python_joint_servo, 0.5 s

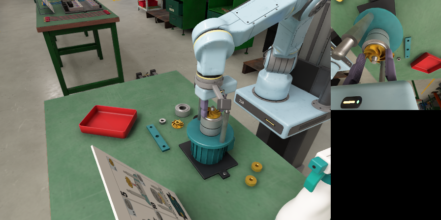R joints -44 40 -38 74 -1 88 69, 599 226 1002, -1 0 -100, 100 1 -1, 44. Torso joints 452. Camera 901 626 1364, -33 -74 -58, -90 43 -2
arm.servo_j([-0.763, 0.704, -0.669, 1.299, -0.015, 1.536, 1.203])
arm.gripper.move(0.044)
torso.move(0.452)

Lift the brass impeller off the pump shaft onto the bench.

arm.servo_j([-0.750, 0.682, -0.670, 1.227, -0.081, 1.648, 1.179])
arm.gripper.move(0.035)
